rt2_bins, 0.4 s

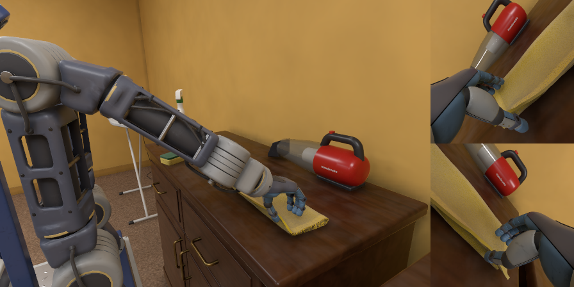R 602 -231 38, 25 -1 -97, 97 -3 25, 31, tips 12 18 105, 18 61 106, 3 62 106, -11 61 103. L 612 1 38, 25 -1 -97, -97 3 -25, 73, tips 13 2 106, 18 -84 106, 5 -84 107, -12 -83 104. Camera 253 -606 348, 43 86 -28, 89 -46 -5

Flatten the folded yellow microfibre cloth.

0 114 127 155 129 138 128 128 128 131 128 128 126 129 128 127 128 128 130 127 112 138 155 129 139 119 0 128 127 129 128 129 128 128 128 128 128 125 127
